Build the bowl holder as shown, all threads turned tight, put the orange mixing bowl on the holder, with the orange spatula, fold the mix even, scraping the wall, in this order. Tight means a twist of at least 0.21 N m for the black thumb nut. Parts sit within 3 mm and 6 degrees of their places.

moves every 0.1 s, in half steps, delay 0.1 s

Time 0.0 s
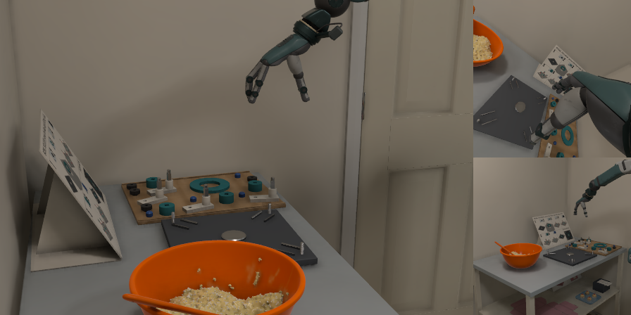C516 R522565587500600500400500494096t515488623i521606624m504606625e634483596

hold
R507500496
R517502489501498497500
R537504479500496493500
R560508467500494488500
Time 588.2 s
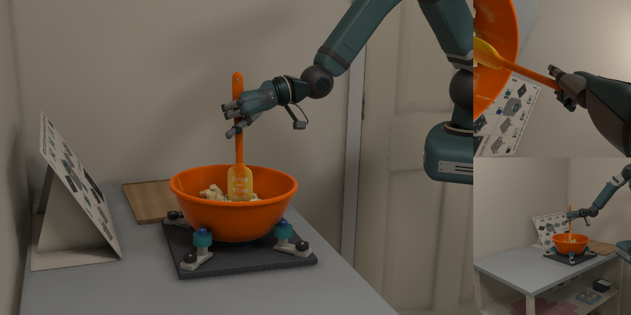C516 R488575587412534534459486410000t564596580i523546556m505545554e603493613

hold
hold
hold
R500500500502500499500
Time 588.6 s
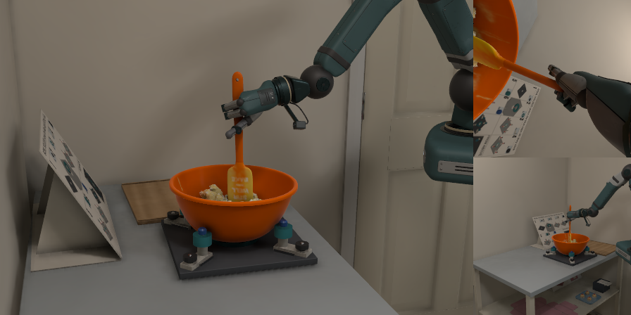C516 R488575587412534534459486410000t564596580i523546556m505545554e603493613

hold
hold
hold
hold
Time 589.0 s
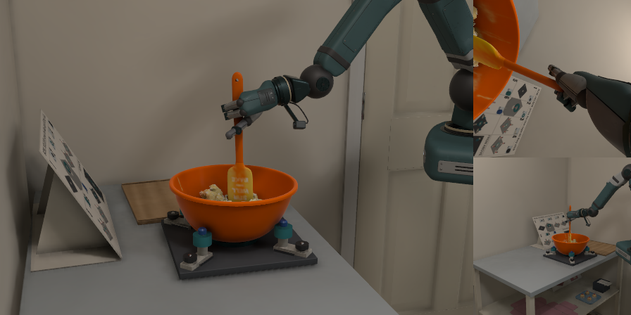C516 R488575587413535534459486410000t564596580i523546556m505545554e603493613

hold
hold
hold
hold
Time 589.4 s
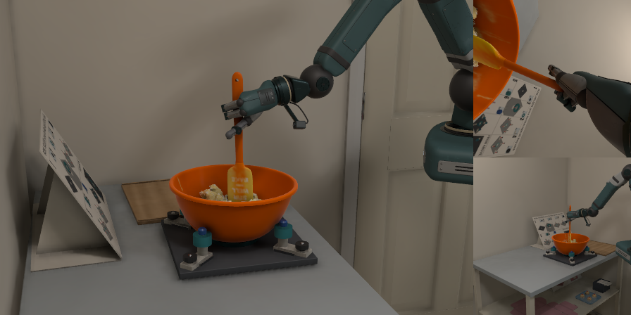C516 R488575587413535534459486410000t564596580i523546556m505545554e603493613

hold
hold
hold
hold
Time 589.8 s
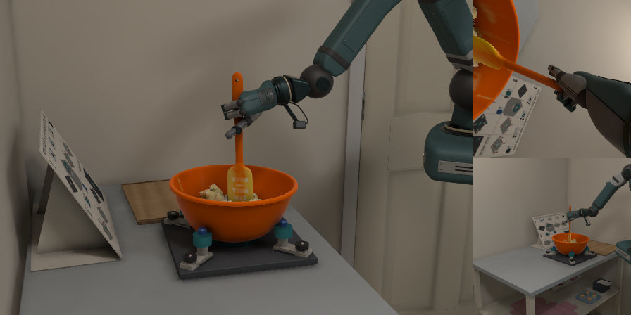C516 R488575587413535534459486410000t564596580i523546556m505545554e603493613

hold
hold
hold
hold
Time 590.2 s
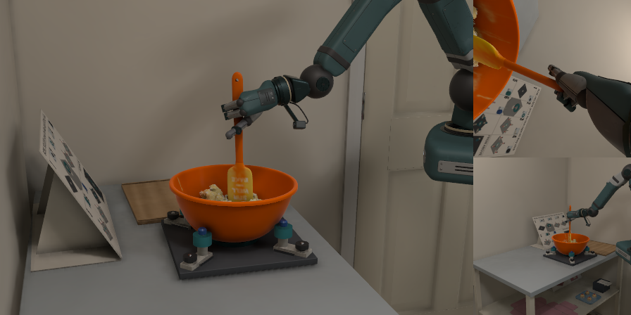C516 R488575587413535534459486410000t564596580i523546556m505545554e603493613

hold
hold
hold
hold
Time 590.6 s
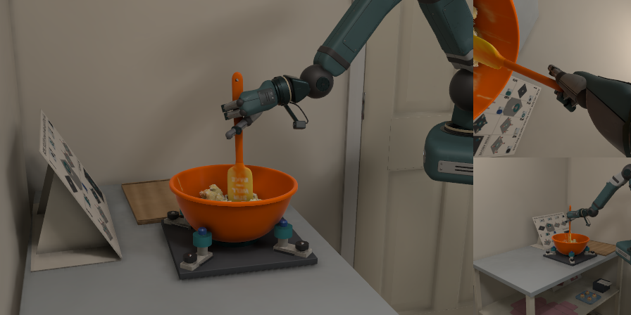C516 R488575587413535534459486410000t564596580i523546556m505545554e603493613

R520526490506496499500
R539554480512492497500
R541568467516488495500
R524564459514488496500
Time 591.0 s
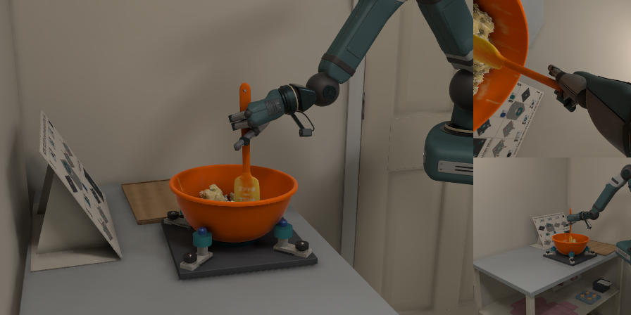C516 R493582584412534533463492408000t564596580i523546556m505545554e602494612

R482540452508490497500
R448516455503494498500
R442506487502500499500
R458508527500506500500
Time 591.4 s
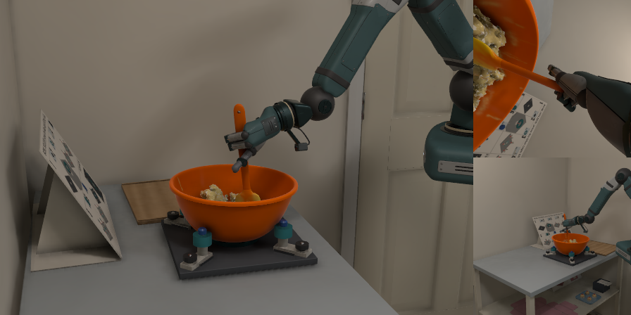C516 R488589576411534530468499405000t564595580i523546555m505545554e596499607

R474510564498512501500
R484510588498516504500
R490506598499516503500
R497498601501516502500i500501499m500501499
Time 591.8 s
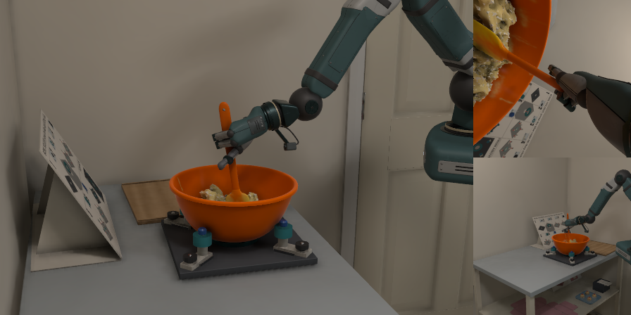C516 R483591590414534538459498409000t564596579i523546556m505545554e592501610

R506488600501516502500
R517486595502516503500i500502499m500503499
R544490562i501503498
R565494521504500500500
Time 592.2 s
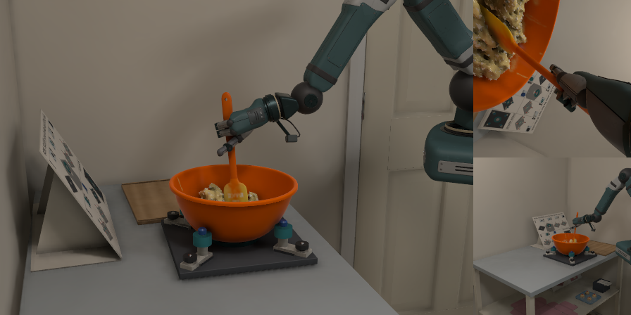C516 R486589608418534547449496414000t562598578i523546557m506544553e594499617

R564500479504492500500
R546504450504488500500i500503498
R503512432504486500500
R463514426502486499500
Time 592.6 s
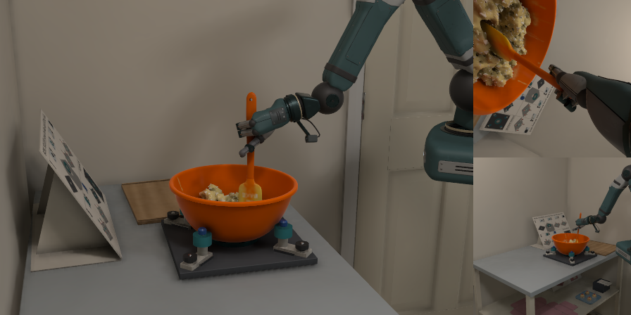C516 R497589603416533543454497411000t563597579i523546557m506544553e600495617

R441514424502488499500
R433506426502490499500
R430496430500492500500
R430488440498494501500
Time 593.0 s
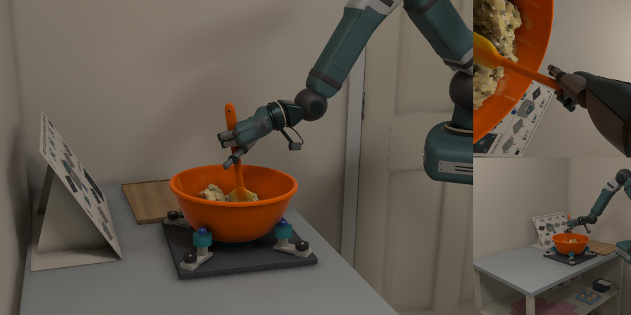C516 R484591588413534537461498408000t565595580i523546556m505545555e593500611

R440488472
R452490506499502503500
R471496544499508503500
R494504565498510504500
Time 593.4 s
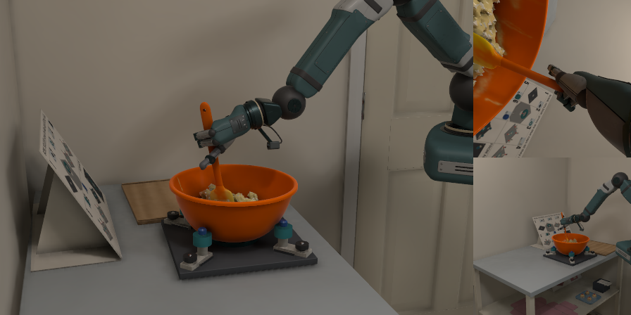C516 R473589585413533537461499408000t565595580i523546556m505545555e588505609

R533510557498508504500
R569512535
R588508520i500501499m500501499
R593504513500498500500m500501499
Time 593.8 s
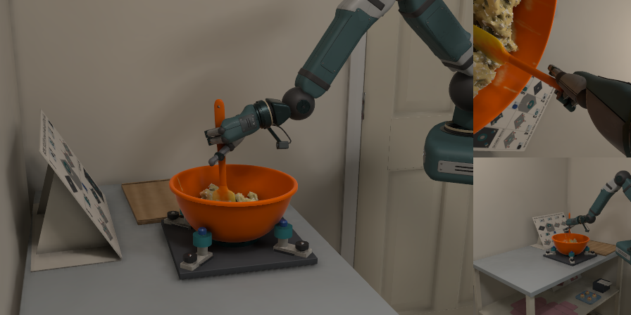C516 R481591594414533540457497410000t564596580i523546556m505545554e590502612

R590494500502496499500i500502499m500503498
R583488486502492499500i500503499
R548490456502488499500
R509496431501486497500
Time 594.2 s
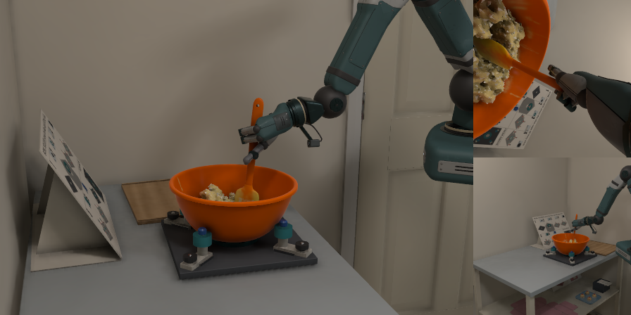C516 R499589593413532537460497408000t564596580i523546557m506545553e600495613

R467504440t498501499
R445506468t495503499
R435508510499506498500t494503499
R434510541497512499500
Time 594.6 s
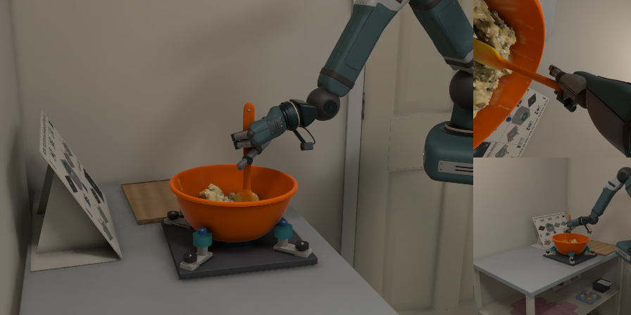C516 R491590583412533533464499407000t561597579i523546556m506545553e597498610

R436504564498514501500t499500500
R441496572500514500500t503499501
R456490577500514500500t506497501
R474488580498514501500i500502499m500502499
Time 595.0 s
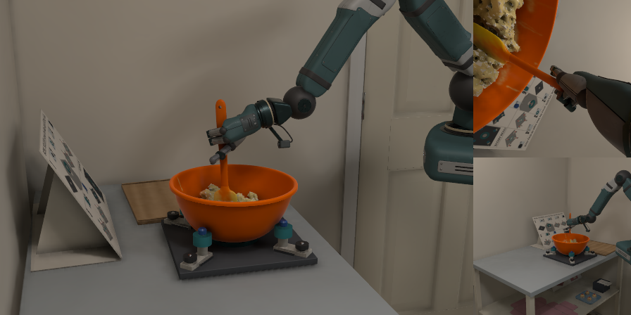C516 R479591597416534542455499411000t561598579i523546557m506545553e591502613

R517488572501512502500i500501499m500501499
R551492555501508502500
R560502512503500501500
R543512471503492501500m499502499
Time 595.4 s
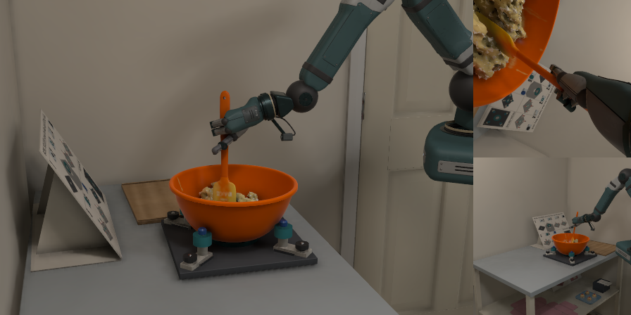C516 R484589608419534547449496414000t562598578i523546557m506543553e593499617

R522516434504486500500i500503498m499504499
R514514413504482500500
R509504405502482499500
R504496401502482499500
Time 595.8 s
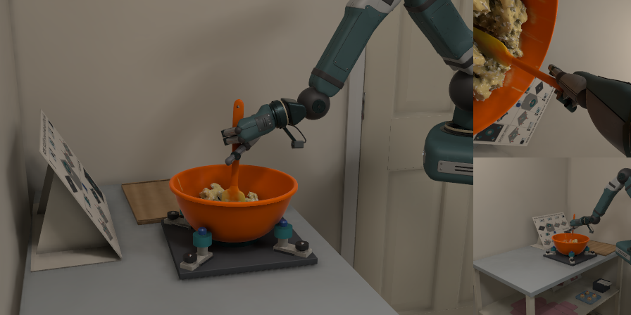C516 R488591594414533539458498409000t564596579i523546557m505545553e594499614

R494490400502482499500
R482486407500486500500
R457488442
R437494483497502499500
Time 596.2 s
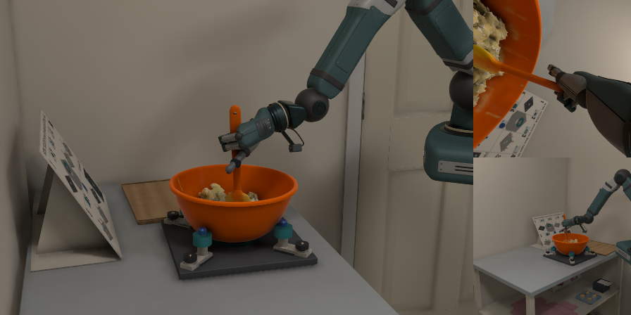C516 R485589576410532530468499405000t565595580i522545555m505545554e594501607

R452498499
R481498500
hold
hold
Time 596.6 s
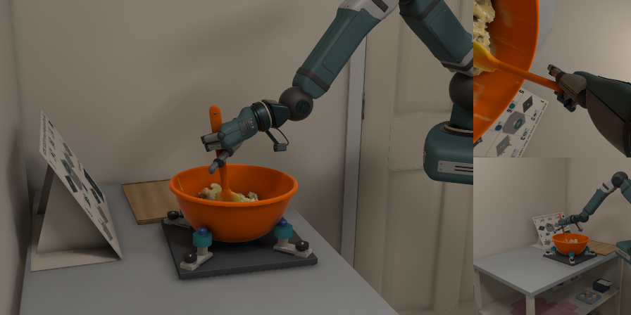C516 R478589575411533531466499406000t565595580i522545555m505545554e590504606

hold
hold
hold
hold
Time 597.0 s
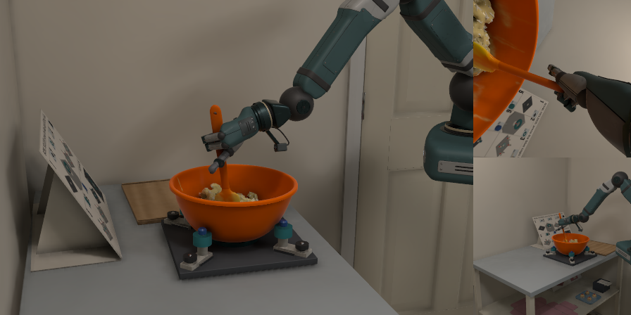C516 R478589575411533531467499406000t565595580i522545555m505545554e590504606

hold
hold
hold
hold
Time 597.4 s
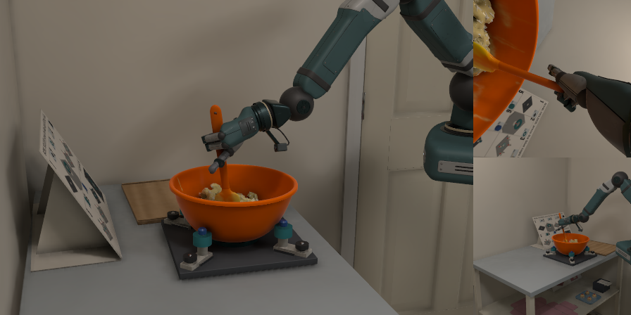C516 R478589575411533531467499406000t565595580i522545555m505545554e590504606

hold
hold
hold
hold
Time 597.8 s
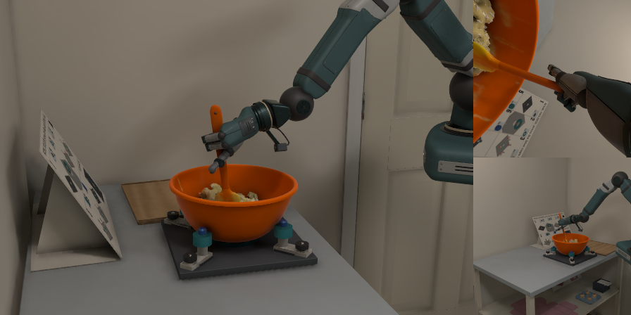C516 R478589575411533531467499406000t565595580i522545555m505545554e590504606

R485502528498506501500
R475506558498510501500
R499510574498512501500
R536512577498512501500
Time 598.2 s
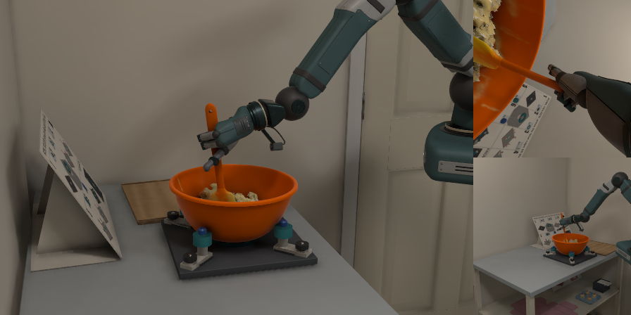C516 R475590582413533535462499407000t565596579i522546556m505545554e589505608

R561510575498510501500i501503499
R567504574501510502500i501501499m500501499
R570496570503508501500
R570490560502508499500
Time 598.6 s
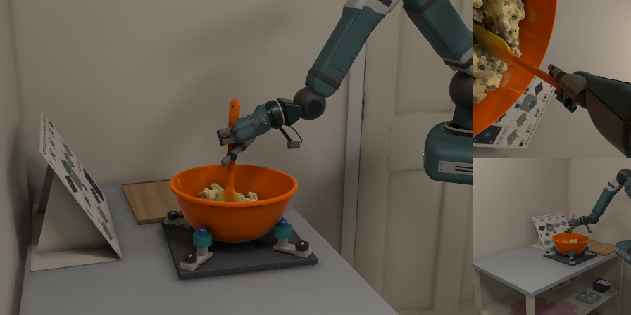C516 R487591597415533541456497410000t564596579i523546556m505544553e593500613

R560488528502502499500
R544494491502496499500i500503498m500504499
R522502453502490499500
R500506436502488499500
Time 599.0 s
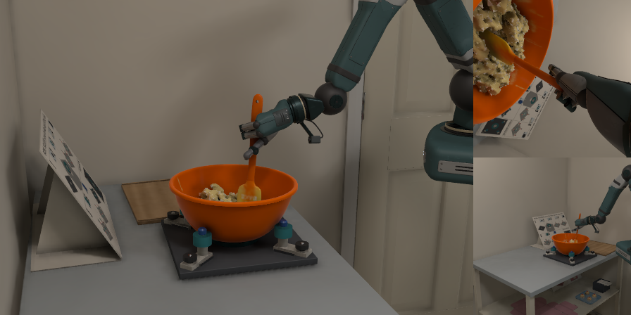C516 R499589599415533541456497410000t564596579i523546557m505544553e601494615

R463510448502492499500
R429512466
R412508480
R408500489500502500500
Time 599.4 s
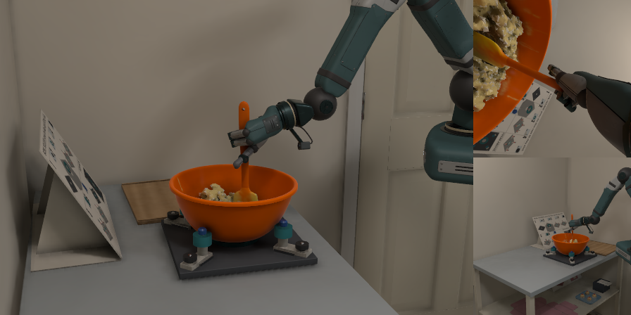C516 R489591590413533537460498408000t565595580i523546556m505545553e596498612

R412490503500504500500
R420486519498506501500
R454488548498510501500
R497494570499512503500
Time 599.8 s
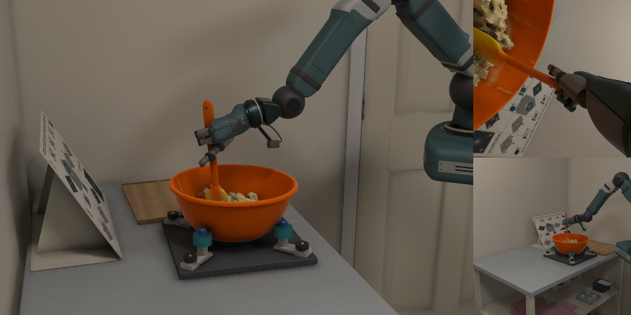C516 R472590592415534540457498410000t565596579i523546556m505545554e588505611

R538498557
R561504526i500501499m500501499
R569510485503494501500
R564508460503490501500i500502499m500503499
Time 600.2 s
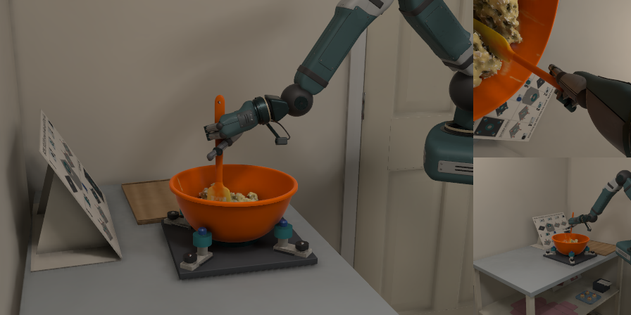C516 R480590601416533543453497412000t564597579i523546556m505544553e590502615

R541476460502490499500i500503498
R515440472
R495416484
R487414491500498500500i500502499
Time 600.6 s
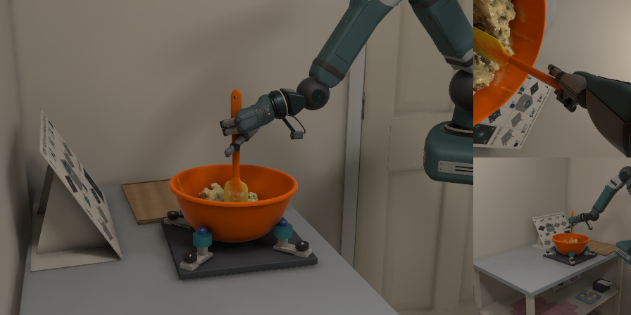C516 R487583593414533539458498409000t565596579i523546556m505545553e598496614

R490444495i500501499m500501500
R496478498m500501499
hold
hold
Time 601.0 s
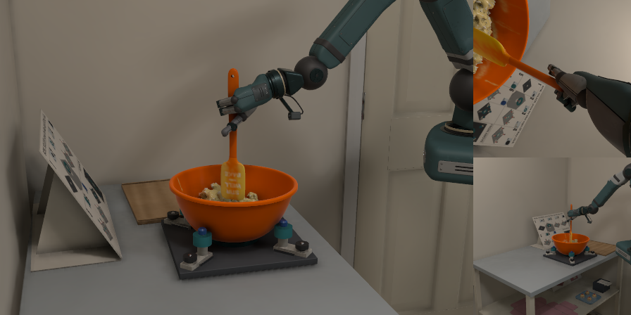C516 R486573592414533539458498409000t565596579i523546556m505544553e604493615

R514496541498506501500i500503499m500503499
R529494581497514499500
R537492604496518500500
R535494608496520500500
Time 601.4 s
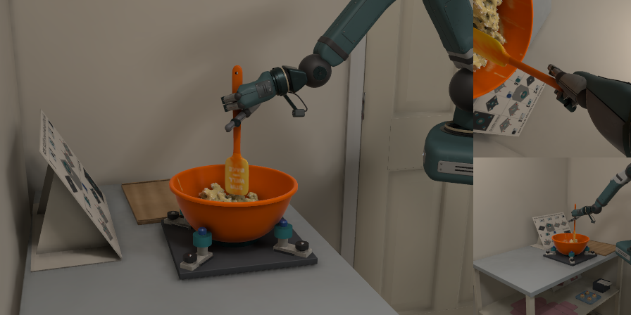C516 R489573603416533543453497412000t565595579i523546556m505545553e607491617

R532496607496522500500
R529502607493522500500
R519524599484524501500
R503548583477522500500
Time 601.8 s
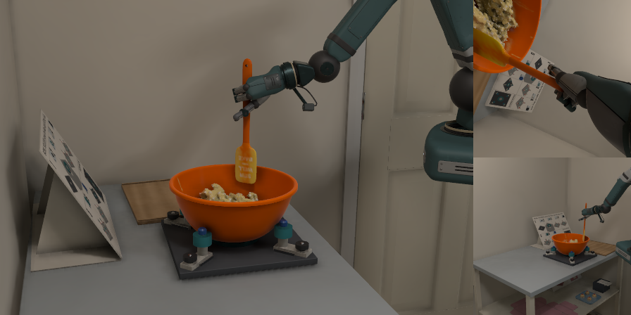C516 R496573624423535554441492420000t565595579i523546556m505545553e613488623

R471568563473520495500
R444574542475516490500
R421560514482508486500
R406540486492500484500
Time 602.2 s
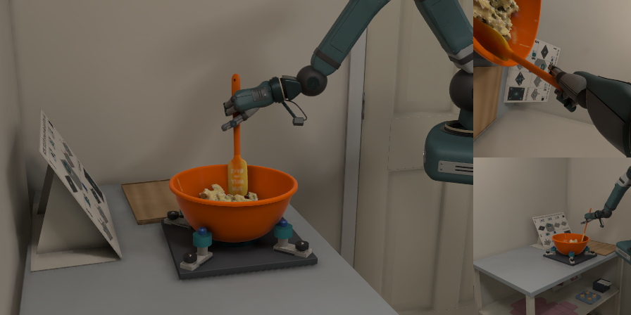C516 R489587635432549555430481431000t564596579i523546557m505545553e601493626

R401524463500494481500
R403516447506488482500
R415508433510484486500
R435504418515480493500
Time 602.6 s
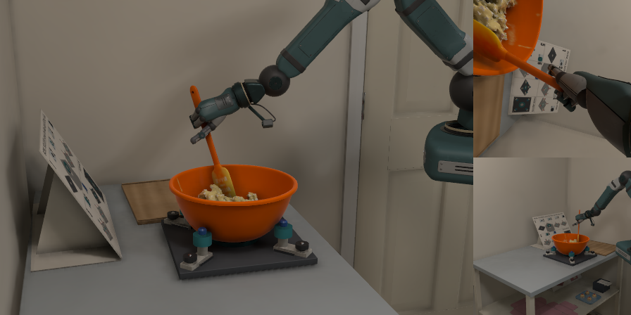C516 R467592624437559551433493426000t565596579i523546556m505545555e586504623

R469500409515478505500
R505500407514478515500
R543500419509480525500
R568500432502484534500
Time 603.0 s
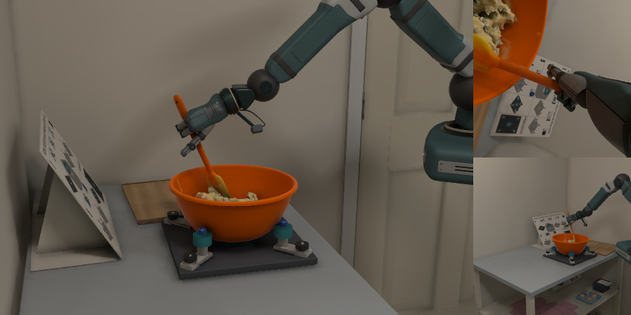C516 R465592607428551547444498417000t566595579i523546556m505545555e584507618

R571500432497486530500
R560494430497486521500
R538468441496490512500
R527442460494494506500
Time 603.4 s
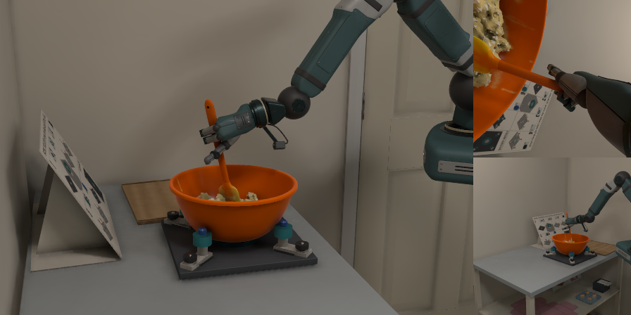C516 R478590592416537539455489411000t566595579i523546556m505545555e589503613

R520426487
R518426514497502499500
R515452550499508498500
R509478579502512499500
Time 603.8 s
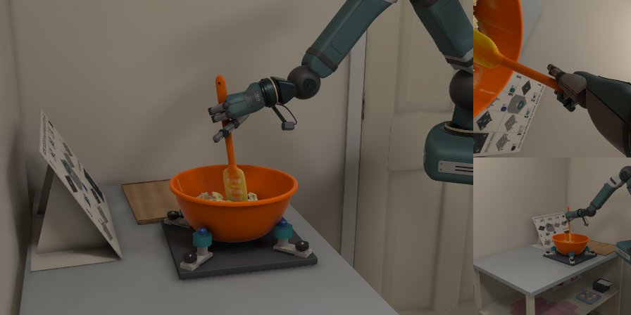C516 R482576591415537537456488411000t566595579i523546556m505545554e599496613

R507494595502516499500
R505496598502516496500
R507496597502516496500
R507496597502516496500
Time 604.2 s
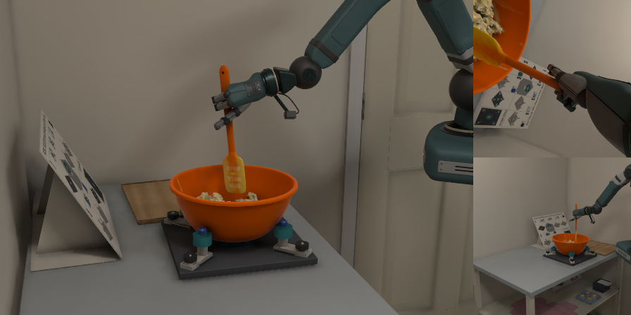C516 R484575610420538547446490416000t565595579i523546556m505545554e603493619

R513504596499518498500
R521514591494518499500
R533536576486518500500
R545556557480516503500
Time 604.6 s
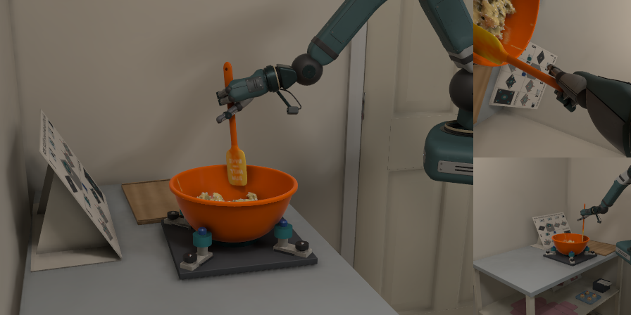C516 R487576628427540555436489424000t565595579i523546556m505545554e605492624

R567558524486508508500
R586544491497500514500
R590524455508490516500
R579506430515482517500
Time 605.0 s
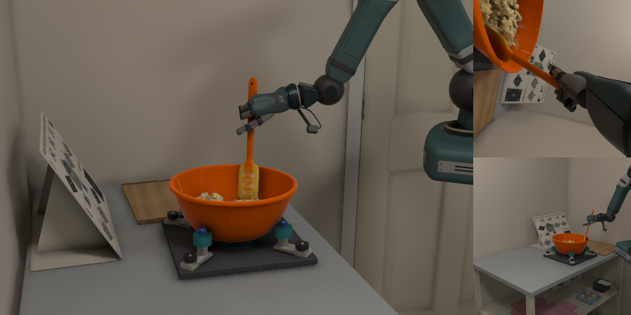C516 R502587630426540554435478427000t564596579i523546557m505545553e603492625

R554500409519476512500
R532500397521474508500
R508504391520472502500
R484510395515476498500
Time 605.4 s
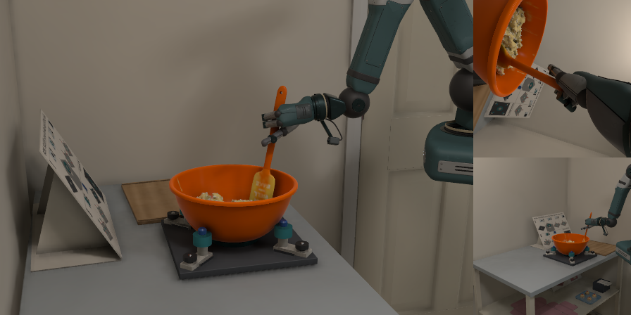C516 R512586612415527545450483415000t565595579i523546556m505545553e605492620

R447518415504484488500
R420524437494492483500
R418516440490496485500
R433500438490494492500
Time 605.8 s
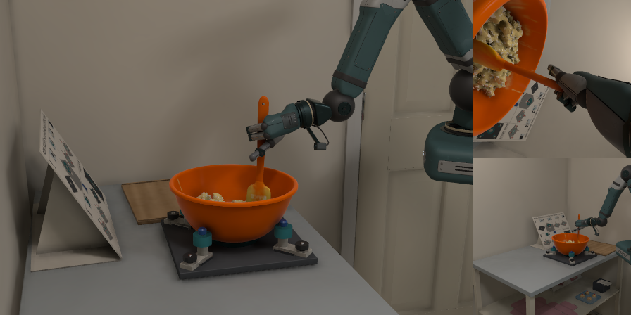C516 R499590597413533538457489411000t565595580i522546556m505545554e600495614

R453466447
R468438464496496500500
R479424473498496501500
R485430465501494502500
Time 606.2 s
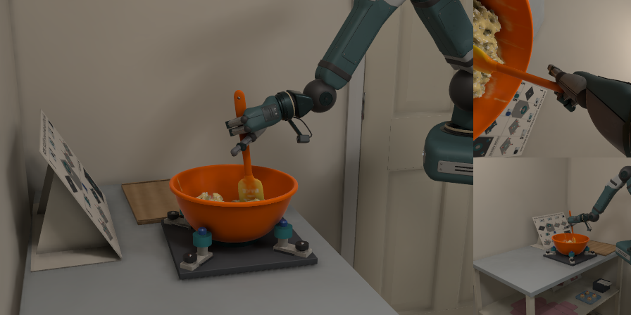C516 R490583587413535534460488409000t565595580i522545555m505545554e599496612

R490452435506488501500
R496476406512482500500
R500490391516478499500
R503494395517478501500
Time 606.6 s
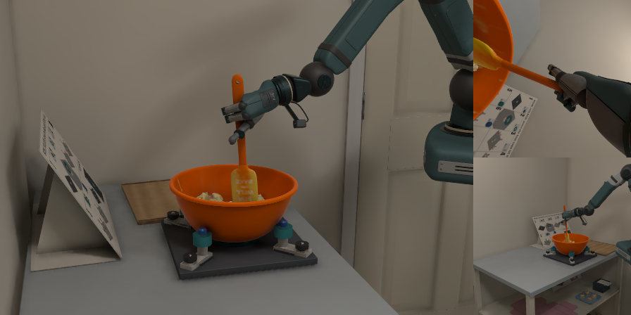C516 R488574572410533528469495405000t565596579i522546556m505545554e603494610

R503498430510486501500
hold
R503498493500498500500
R503498498
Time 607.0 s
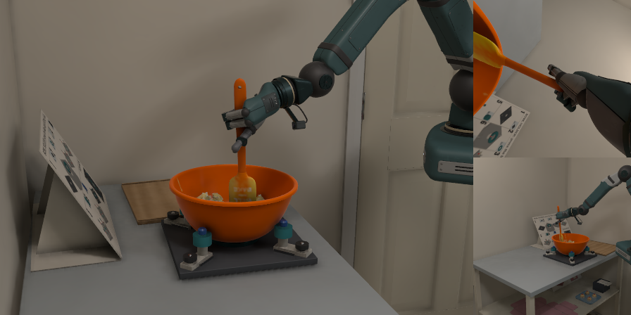C516 R488573561408531522477501403000t565595579i523546556m505545554e603495606

hold
hold
hold
R495506465512492497500
